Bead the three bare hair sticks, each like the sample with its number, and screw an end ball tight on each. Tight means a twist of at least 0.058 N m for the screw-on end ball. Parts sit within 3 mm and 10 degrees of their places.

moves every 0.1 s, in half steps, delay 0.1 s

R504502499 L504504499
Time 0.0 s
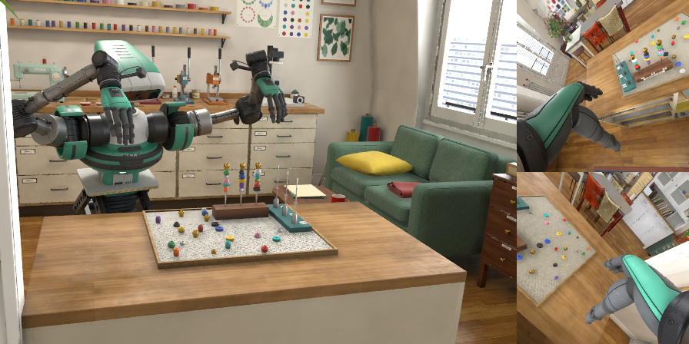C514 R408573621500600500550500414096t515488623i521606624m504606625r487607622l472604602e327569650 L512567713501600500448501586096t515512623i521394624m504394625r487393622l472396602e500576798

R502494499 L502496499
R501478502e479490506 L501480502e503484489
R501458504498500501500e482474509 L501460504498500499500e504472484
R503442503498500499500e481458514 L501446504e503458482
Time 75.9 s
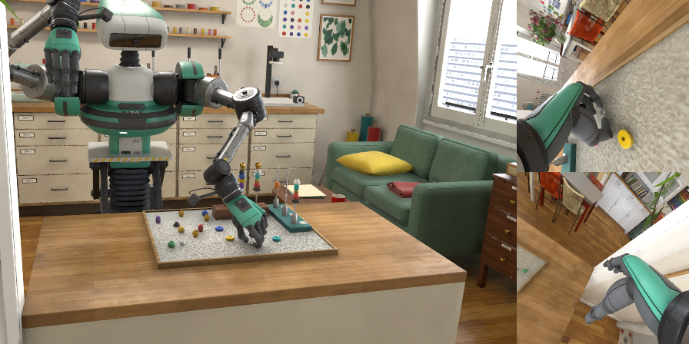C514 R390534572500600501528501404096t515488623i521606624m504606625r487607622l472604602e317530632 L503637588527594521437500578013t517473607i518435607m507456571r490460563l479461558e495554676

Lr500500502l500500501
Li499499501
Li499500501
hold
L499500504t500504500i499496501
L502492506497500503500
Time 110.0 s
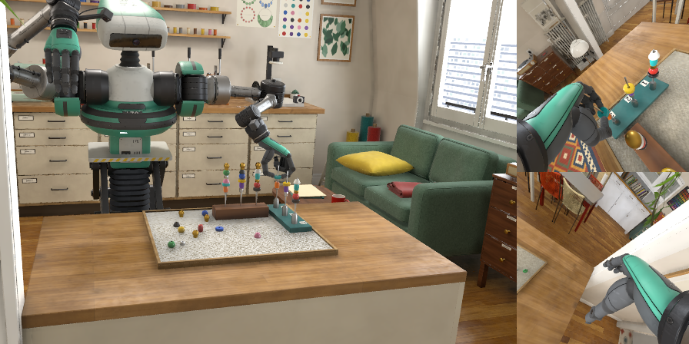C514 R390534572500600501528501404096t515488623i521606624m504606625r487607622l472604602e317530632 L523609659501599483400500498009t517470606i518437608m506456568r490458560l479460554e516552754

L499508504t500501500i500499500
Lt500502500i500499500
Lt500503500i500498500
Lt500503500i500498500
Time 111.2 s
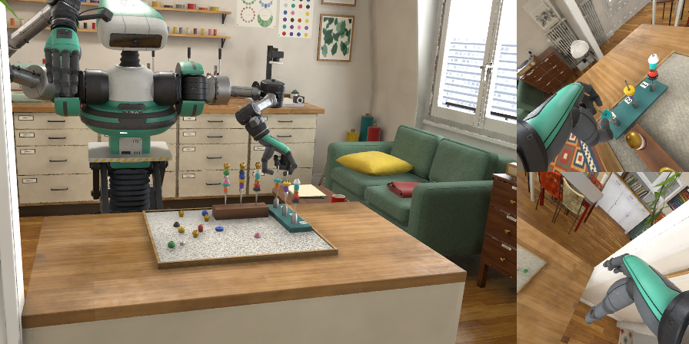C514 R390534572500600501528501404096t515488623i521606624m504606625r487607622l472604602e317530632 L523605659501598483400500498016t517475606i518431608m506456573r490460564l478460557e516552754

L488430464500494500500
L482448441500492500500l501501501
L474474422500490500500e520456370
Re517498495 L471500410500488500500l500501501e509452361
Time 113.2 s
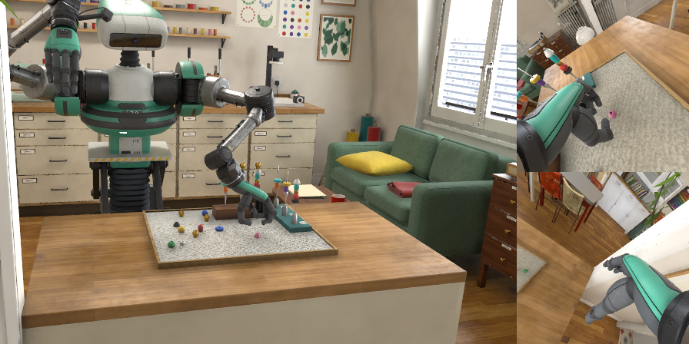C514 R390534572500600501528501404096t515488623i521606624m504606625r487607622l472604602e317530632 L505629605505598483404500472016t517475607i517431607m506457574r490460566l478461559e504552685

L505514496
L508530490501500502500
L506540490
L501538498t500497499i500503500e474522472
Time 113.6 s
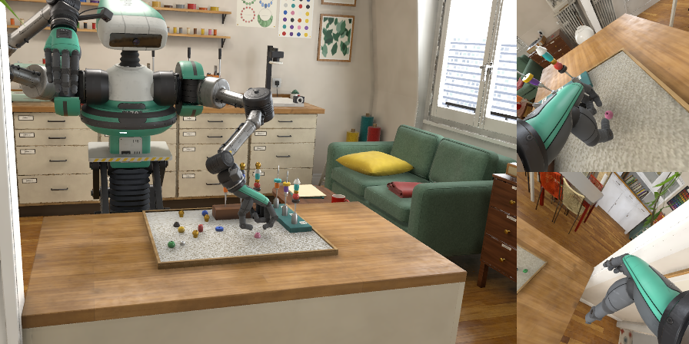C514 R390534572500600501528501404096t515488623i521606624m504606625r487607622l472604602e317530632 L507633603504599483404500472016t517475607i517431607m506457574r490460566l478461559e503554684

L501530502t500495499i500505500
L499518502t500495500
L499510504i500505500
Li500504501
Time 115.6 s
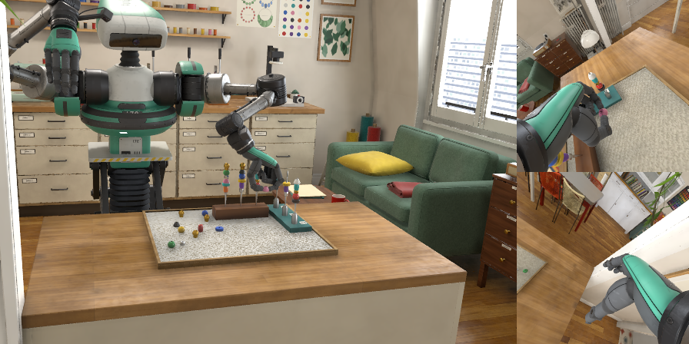C514 R390534572500600501528501404096t515488623i521606624m504606625r487607622l472604602e317530632 L512605622505598482404500473005t518468606i518439608m506457568r490459560l479460554e514543702

L526430603m500499498l500500499e521492583
L526452603
L528472602r500499499
L527492596
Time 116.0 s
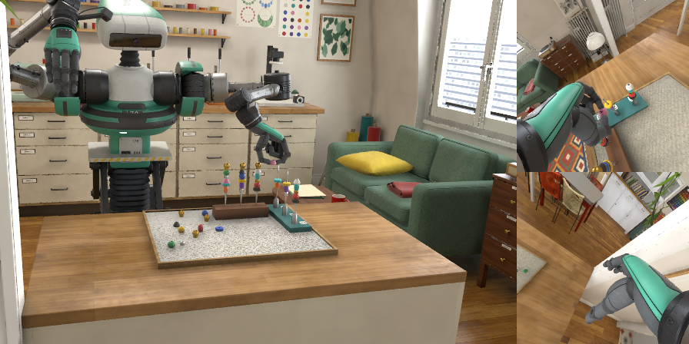C514 R390534572500600501528501404096t515488623i521606624m504606625r487607622l472604602e317530632 L517592642505598482404500473006t518468607i518440608m506456566r490459559l478460554e519542724

L523504585
L516514566
L511522547
L506520528
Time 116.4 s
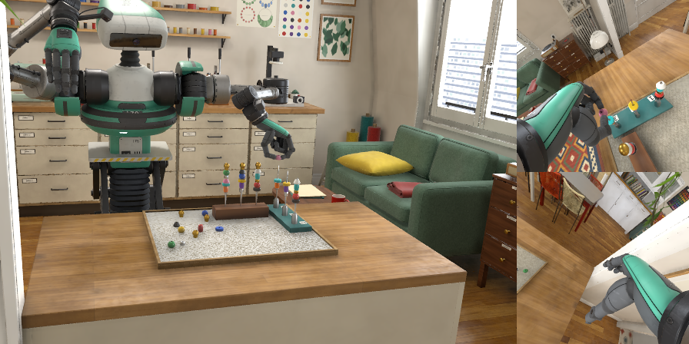C514 R390534572500600501528501404096t515488623i521606624m504606625r487607622l472604602e317530632 L522593658505598483404500473006t518468607i518440608m506456566r490458559l478460553e519548743

L503514512t500499499i500503499
Lm500500501r500501501
L499504502l501500501
Lm500501502
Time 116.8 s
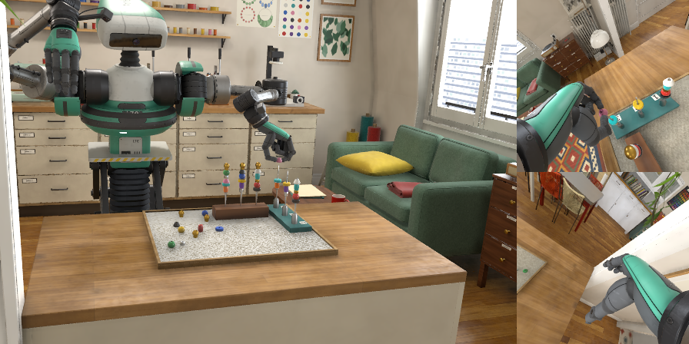C514 R390534572500600501528501404096t515488623i521606624m504606625r487607622l472604602e317530632 L523596660505598483404500472006t518468607i518439608m506456566r490458559l478460553e518550746

hold
hold
L499504504
L499508504
L499516504
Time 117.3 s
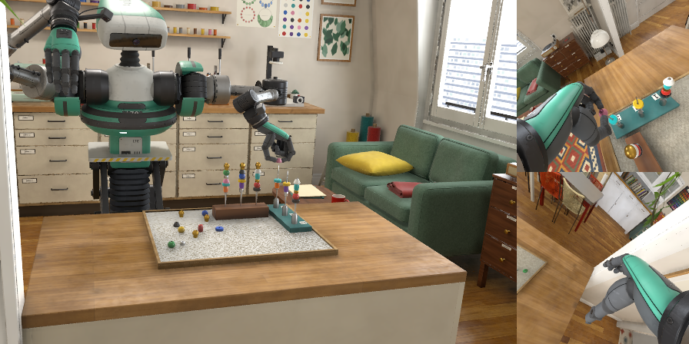C514 R390534572500600501528501404096t515488623i521606624m504606625r487607622l472604602e317530632 L522596660505598483404500472005t518468607i518439608m506457568r490459560l479460554e518550746

L499520502
L499526502
L501530502499500498500
L501538504
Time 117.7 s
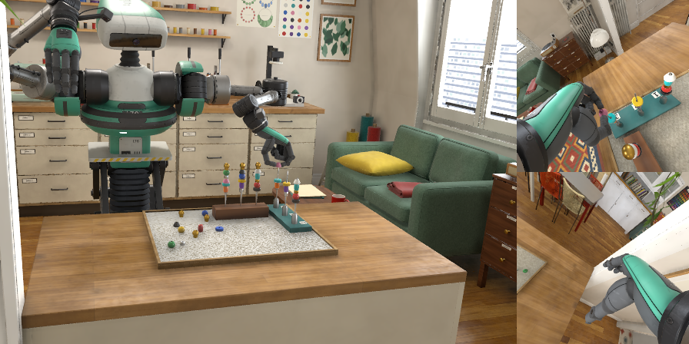C514 R390534572500600501528501404096t515488623i521606624m504606625r487607622l472604602e317530632 L522600660505598483404501472005t518468607i518439608m506457568r490459560l479460554e518550746

L499540504
L499534504
L499524504i500502499
L501516504i500501500
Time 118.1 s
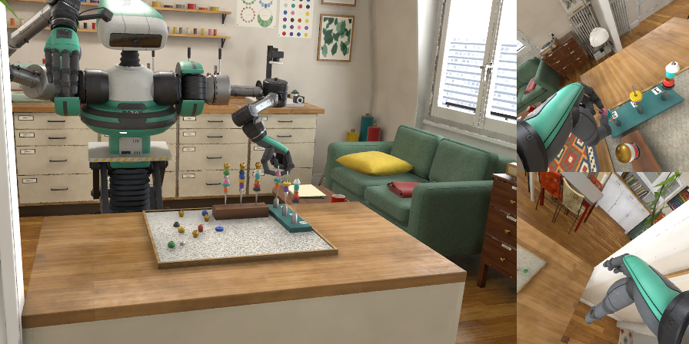C514 R390534572500600501528501404096t515488623i521606624m504606625r487607622l472604602e317530632 L523607660506598483404501472005t518468607i518439608m506457568r490459560l479460554e518550745

L499510502t500501500i500499500
Lt500502500i500499500
Lt500503500i500498499
L501502504t500503500i500497500
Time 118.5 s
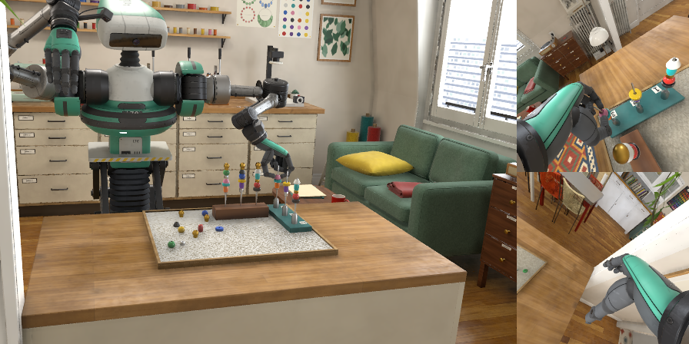C514 R390534572500600501528501404096t515488623i521606624m504606625r487607622l472604602e317530632 L522609659506598483404501472007t518469606i518438608m506457568r490459560l479460554e518550745

Lt500503500i500495500m500500503r500500502l500500502
Lm500500505r500502503l500501504
Lm500500505r500502503l500501504
L499498502t499501500i499498500r500501503
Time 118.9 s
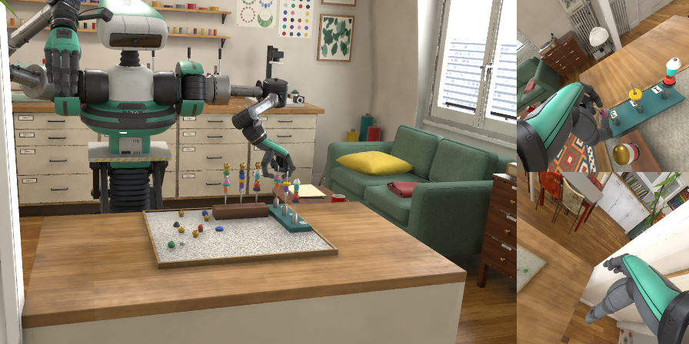C514 R390534572500600501528501404096t515488623i521606624m504606625r487607622l472604602e317530632 L523609659506598483404501472013t518473606i518434608m506457571r490460562l479460557e518550745

L499492502m500500502l500500502
L499480502t500501500r500500502
L499462504r500500502
L499442502
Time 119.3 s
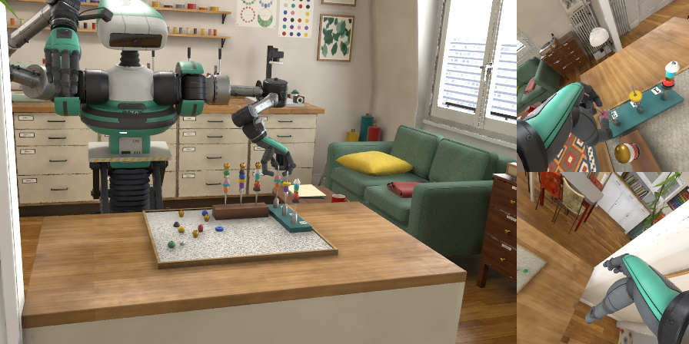C514 R390534572500600501528501404096t515488623i521606624m504606625r487607622l472604602e317530632 L523606659506598483404501472014t517474606i517432608m506457574r490460565l478461559e518550745

L493432496500502500500r500499501
L483432484501504502500t500497500i500503500
L468446467502508501500i501503499m500500499r500499500
L456464452504510501500t500498500m500499500e510466410
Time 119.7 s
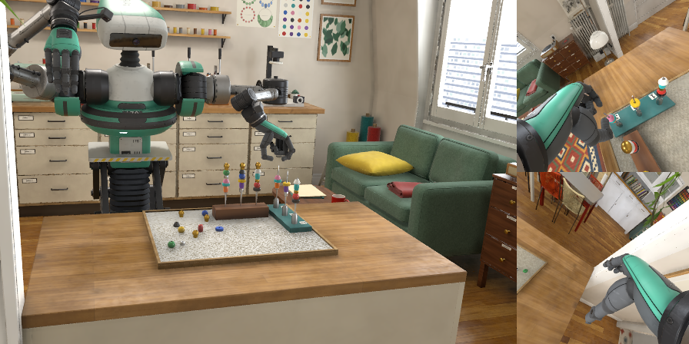C514 R390534572500600501528501404096t515488623i521606624m504606625r487607622l472604602e317530632 L520593657505598483403500474013t517473606i517433608m506457574r490460566l478461560e519549744

Re515500496 L446482438504512501500i500502499e504460395
L438494432504514501500t500498499i500503499m500500497r500500497l501500498e498460387
L435500429504514501500t500501500i500501500m500501500r500501500l501500500e491466384
L435500429504516501500t500501500i500499500m500500501r500500501e484472388
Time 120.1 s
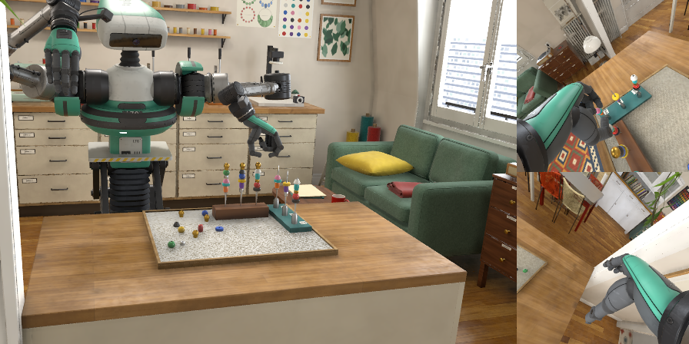C514 R390534572500600501528501404096t515488623i521606624m504606625r487607622l472604602e317530632 L509589644503599486402501483009t517470606i518436607m506456572r490459565l479461559e520542729

L435502429504516501500t500501501i500498501l500500501e476474390
L435502429504516501500e468478391
L435500429502514501500e463484396
L433502429502514501500e458488402
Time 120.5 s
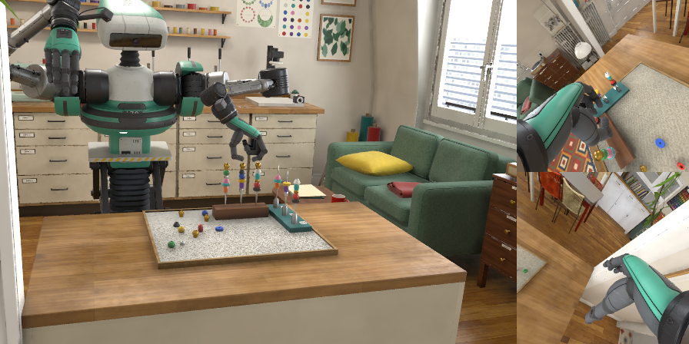C514 R390534572500600501528501404096t515488623i521606624m504606625r487607622l472604602e317529632 L496589629502599490400501493011t517471607i518435608m506456574r490460566l479461560e516537709

L433512429504516501500e453494403
L435522429504516501500e445498405
L435546431504516501500
L435562429502514501500
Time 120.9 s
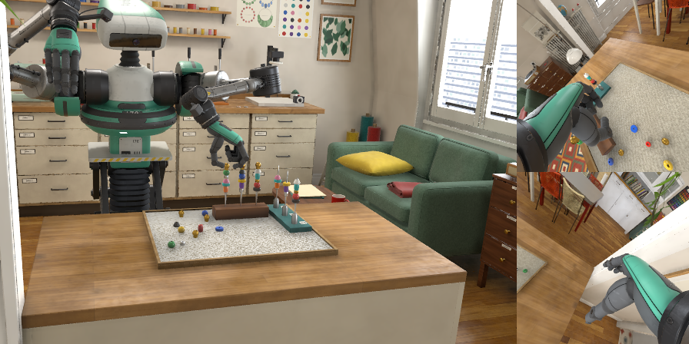C514 R390534572500600501528501404096t515488623i521606624m504606625r487607622l472604602e317530632 L483592614500600493400500504011t517471607i518435608m506456574r490460566l479461560e508535692

L435582429504516501500
L435594429504516499500
L435600431502516499500e413554418
L438600432502514499500e408556428
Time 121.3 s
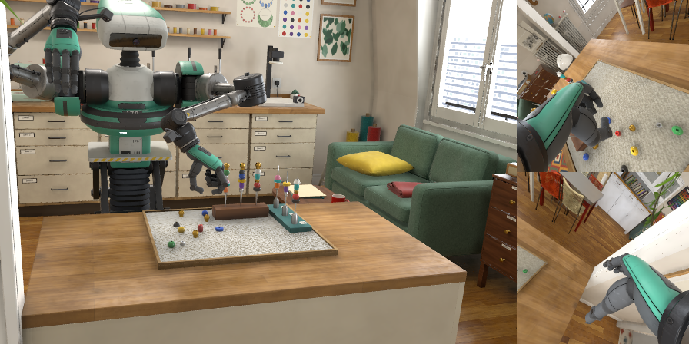C514 R390534572500600501528501404096t515488623i521606624m504606625r487607622l472604602e317529632 L469609599500600498401500514011t517471607i518435608m506456574r490460566l479461560e495541676

L444588439502512499500e409556442
L453574451502512499500e414558451
L468552465e433544469
L482534480498506501500
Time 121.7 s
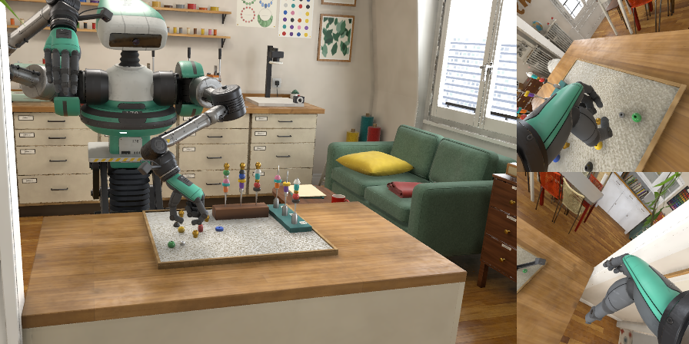C514 R389534572500600501528501404096t515488623i521606624m504606625r487607622l472604602e317529632 L458625587499600501403499522011t517471607i518435608m506456574r490460566l479461560e480550665

L494518493
hold
hold
hold
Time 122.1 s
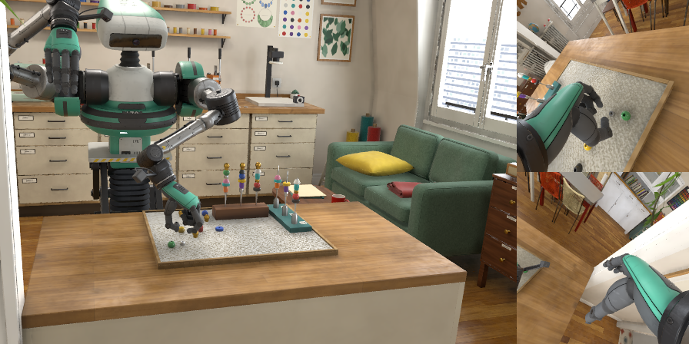C514 R390534572500600501528501404096t515488623i521606624m504606625r487607622l472604602e317530632 L456629585499600500403499524011t517471607i518435608m506456574r490460566l479461560e475553663

hold
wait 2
L500518500
L499534498501500498500
L498542501
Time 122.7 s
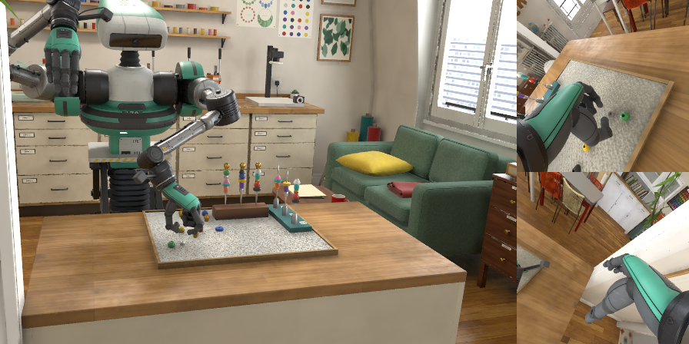C514 R390534572500600501528501404096t515488623i521606624m504606625r487607622l472604602e317530632 L457631584499600500403499524011t517471607i518435608m506456574r490460566l479461560e475554663

L499538502t500497500i500503500
L499530504t500495500i500505500
L499522504i500505500
L499510504i500505500
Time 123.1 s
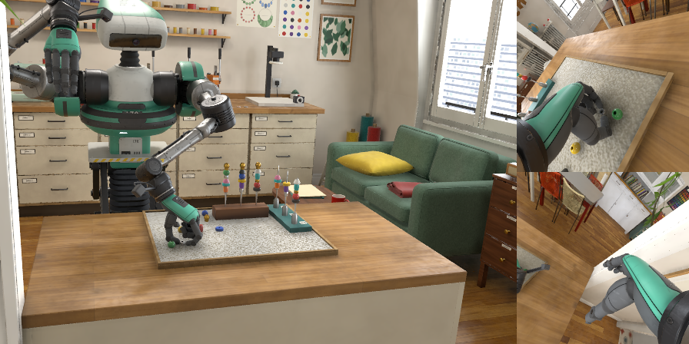C514 R390534572500600501528501404096t515488623i521606624m504606625r487607622l472604602e317530632 L457637584500600501403500524006t517468607i518438608m506456574r490460566l479461560e472559662

Li500504501
Lt500499500i500504501
Li500500501
Lt500500499i500501499m500500499r500500499
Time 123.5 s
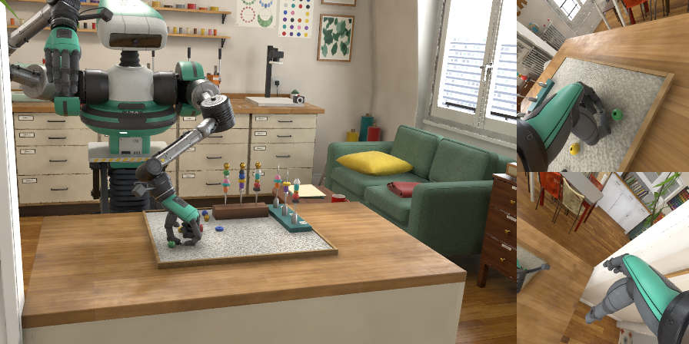C514 R390534572500600501528501404096t515488623i521606624m504606625r487607622l472604602e317530632 L457637584501600500403501524003t517467607i518441608m506456574r490460566l479461560e472559662

Lt501498498i501503498m500500497r500500497l500500497
hold
L498502507t500497499i500503500m500500497r500500497
L497490505m500500497r500500497l501499498
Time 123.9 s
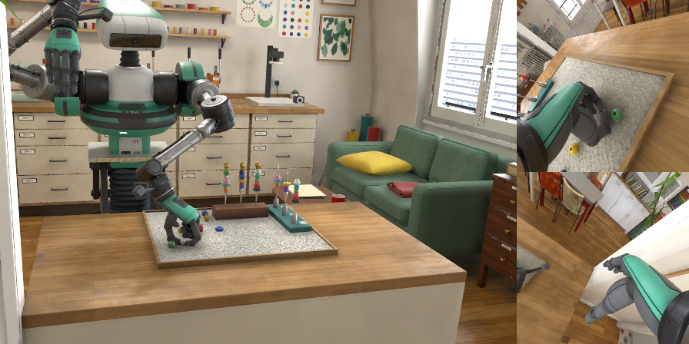C514 R390534572500600501528501404096t515488623i521606624m504606625r487607622l472604602e317530632 L457638584501600500403501524002t518466605i519442606m507456572r490460564l479461557e472559662

L500470508
L505444511500498500500i501504499m500500497r500500497l501499498e502474499
L517422522e520460505
L529408538500496500500t501497499m500500497r500500497l500500498e540452516
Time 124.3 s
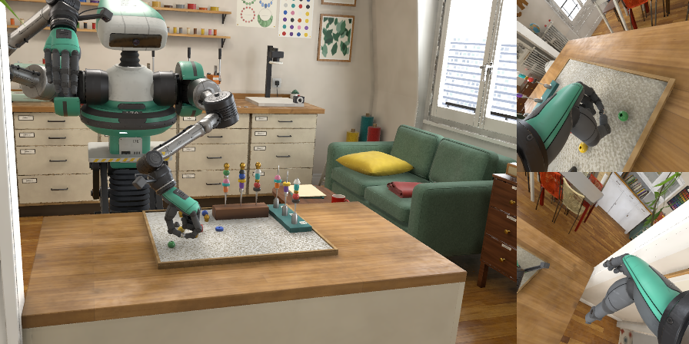C514 R390534572500600501528501404096t515488623i521606624m504606625r487607622l472604602e317530632 L457630585501600500403500523002t517466606i519442608m507456568r490460561l479460555e474556663

L544402554500494500500e560450531
L556398568500494500500i500504498m500500497r500499498l500500498e570448543
L563398578502492499500
L566400581502492501500
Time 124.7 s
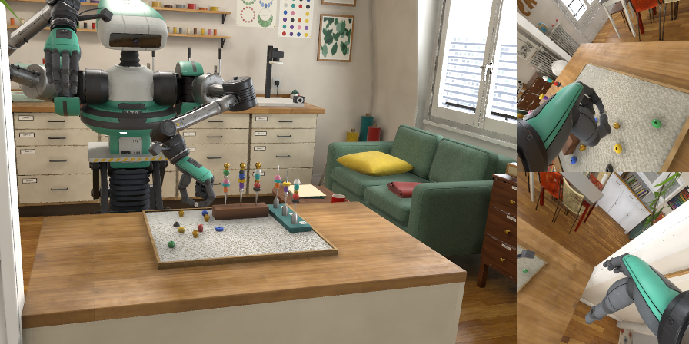C514 R390534572500600501528501404096t515488623i521606624m504606625r487607622l472604602e317530632 L466610595501600499402501520002t518466606i518443608m507456565r490459558l479460553e488544670

L566410581502492501500r499499499l500499500
L566424581502492499500
L567446583502492499500e549482563
L567470583502492499500e543492567
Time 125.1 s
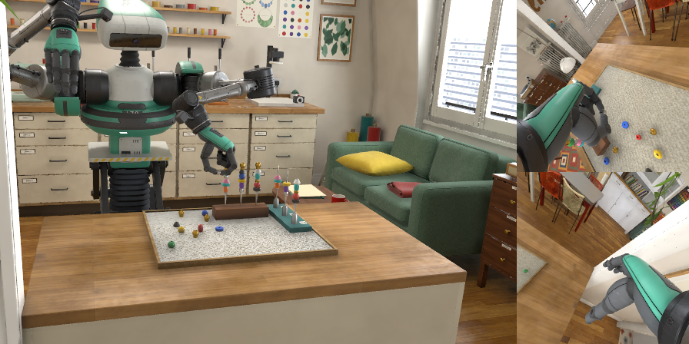C514 R390534572500600501528501404096t515488623i521606624m504606625r487607622l472604602e317530632 L480593611501600499401501515002t518466606i518443608m507456564r490458557l478459552e503536685

L568486583502492499500e538502564
L568496581502492499500e538512568
L566500581502492499500e531512568
L566502581502492499500
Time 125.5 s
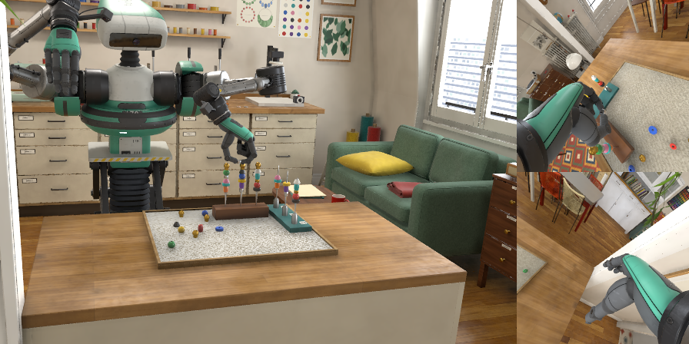C514 R390534572500600501528501404096t515488623i521606624m504606625r487607622l472604602e317529632 L493590627501600499400501510002t518466606i518443608m507456564r490458557l478459552e513535702

L566500581502490499500
L566500581502490499500
L566502581500492500500
L565500579500492500500
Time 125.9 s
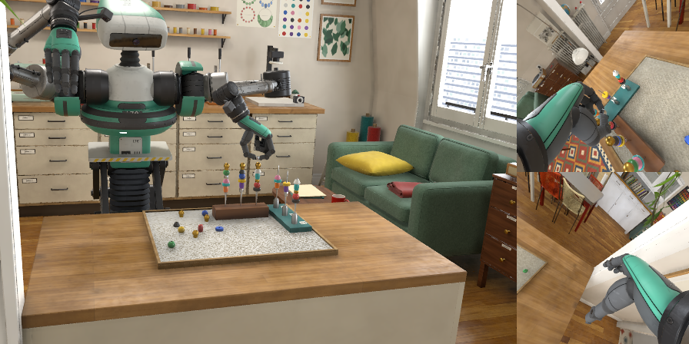C514 R390534572500600501528501404096t515488623i521606624m504606625r487607622l472604602e317529632 L507590643501600500400501504002t518466606i518443608m507456564r490458557l478459552e519540721

L561506577502492499500
L554516568502494499500
L542526555500496500500
L529528538500496500500
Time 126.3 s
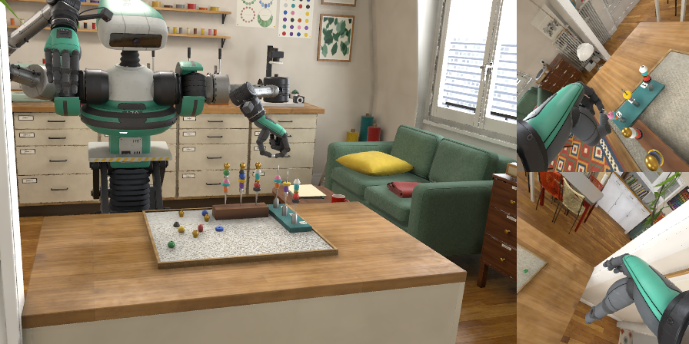C514 R390534572500600501528501404096t515488623i521606624m504606625r487607622l472604602e317529632 L519592657501600500400501499002t518466606i518443608m507456564r490458557l478459552e519547740

L514522521
L505514509
hold
hold
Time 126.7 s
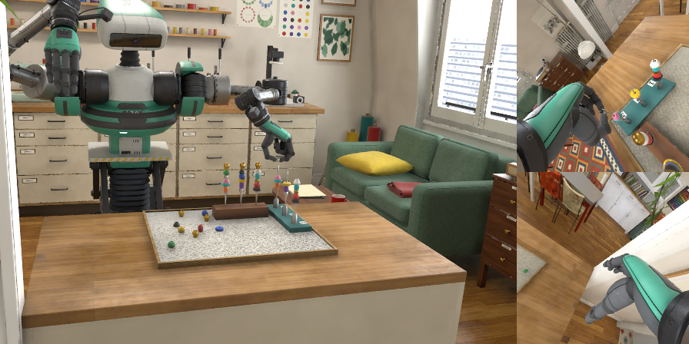C514 R390534572500600501528501404096t515488623i521606624m504606625r487607622l472604602e317529632 L522596660501600500400501498002t518466606i518443608m507456564r490458557l478459552e518549746

hold
L503504503
L505510503
L505516503
L501520502
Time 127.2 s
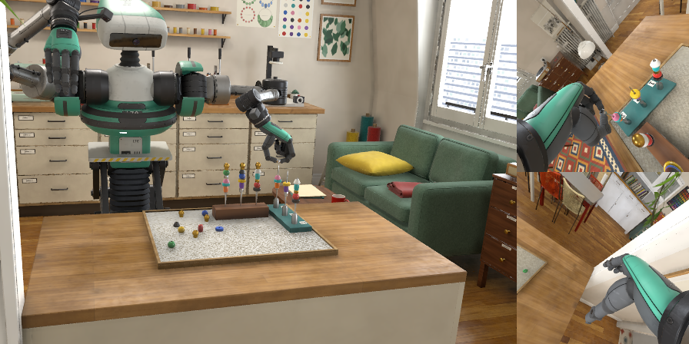C514 R390534572500600501528501404096t515488623i521606624m504606625r487607622l472604602e317529632 L522597660501600500400501498002t518466606i518443608m507456564r490458557l478459552e518549746

L499524502
L499524502
L499526504
L499526504
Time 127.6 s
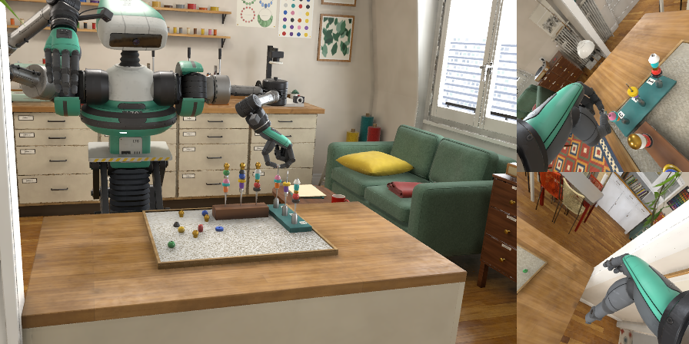C514 R390534572500600501528501404096t515488623i521606624m504606625r487607622l472604602e317529632 L523601660501600500400501498002t518466606i518443608m507456564r490458557l478459552e518550746

L499524504
L499518502t500498499i501503498
L499512504t500499500i500501500
Lt500501500i500499500
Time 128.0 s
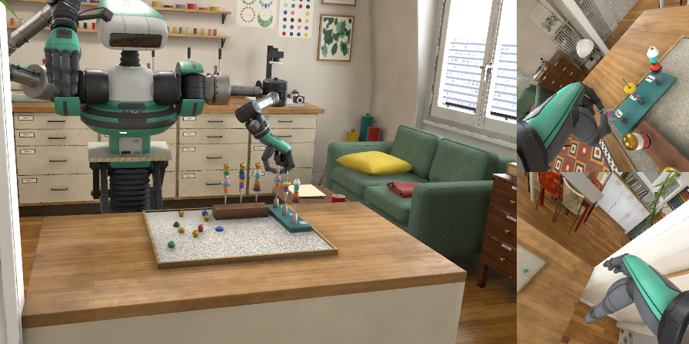C514 R390534572500600501528501404096t515488623i521606624m504606625r487607622l472604602e317529632 L523605660501600500400501498002t518466606i519442608m507456564r490458557l478459552e518550746

Lt500502500i500499500
L501502502t500502500i500498500
Lt500503500i500498499
Li499498500
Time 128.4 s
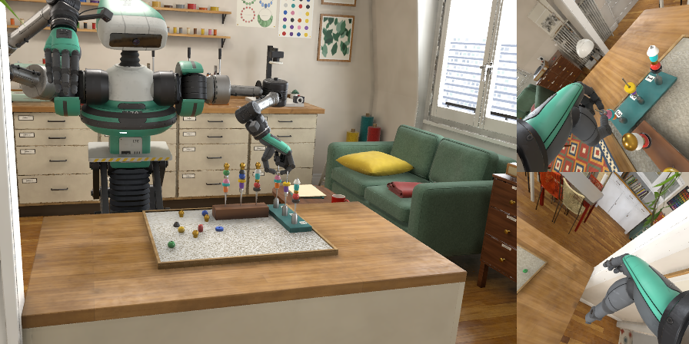C514 R390534572500600501528501404096t515488623i521606624m504606625r487607622l472604602e317529632 L523606660501600500400501498005t518468606i518441608m507456564r490458557l478459552e518550746

Lt500501500i499497500m500501504r500501502l500501502
L499496504t499503500i499494500m500500506r500501504l500500503
L499486504t499505500i499493500m500501507l500502505
L496470501m500500506l500500503
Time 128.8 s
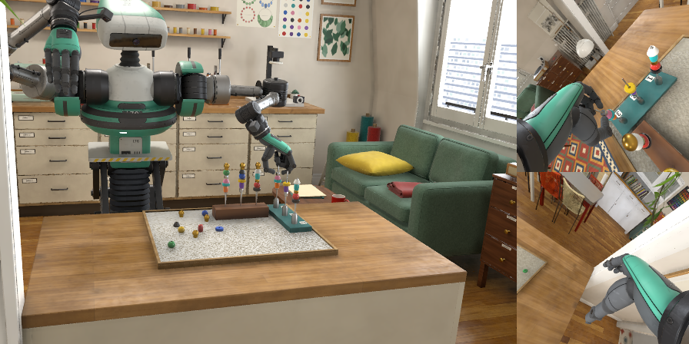C514 R390534572500600501528501404096t515488623i521606624m504606625r487607622l472604602e317529632 L523605660501600500400501498010t517471606i518436608m507457569r490459560l478459555e518550746

L493450498500502500500r500500502
L484440486498506501500i500499500r500500502l501500502
L474440472498510499500
L459452455498514499500m500500501r500500502
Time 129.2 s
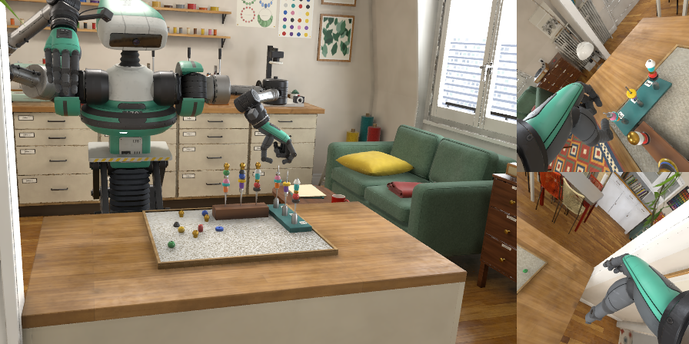C514 R390534572500600501528501404096t515488623i521606624m504606625r487607622l472604602e317529632 L521595658501600499400501500016t517475606i517432608m507457573r490459563l478460558e518549745

Re517502495 L445470443498518501500r500500502e508462415
L438488434496520501500r500500502l500501501e504460408
L435496431494520502500
L433502429494520502500
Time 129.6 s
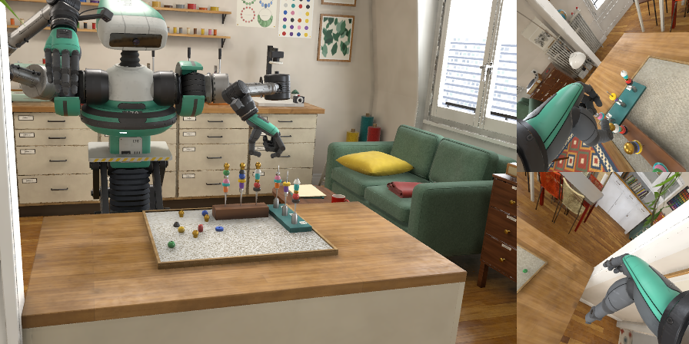C514 R390534572500600501528501404096t515488623i521606624m504606625r487607622l472604602e317529632 L510589645501600497401501512016t517475606i517432608m507457574r490459565l478461559e520544733

L433502429494522502500
L435502429494522502500
L433500429494522502500e477476409
L433500429494520502500e473478410
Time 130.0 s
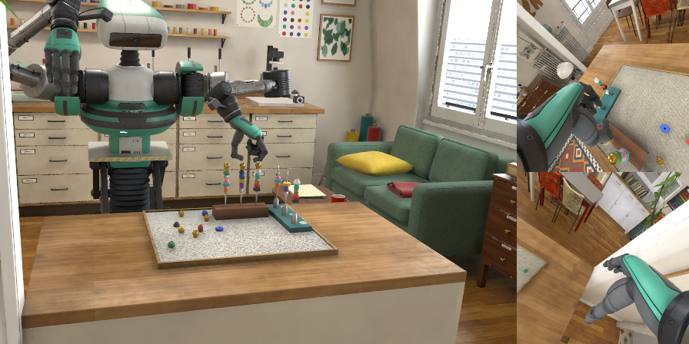C514 R390534572500600501528501404096t515488623i521606624m504606625r487607622l472604602e317529632 L496590630499600494404501527016t517475606i517432608m507457574r490459565l478461559e518539718

L435500431494520502500e470484415
L435506431495522504500e466494416
L435514429495522504500e463496417
L435528429495522504500e458502416
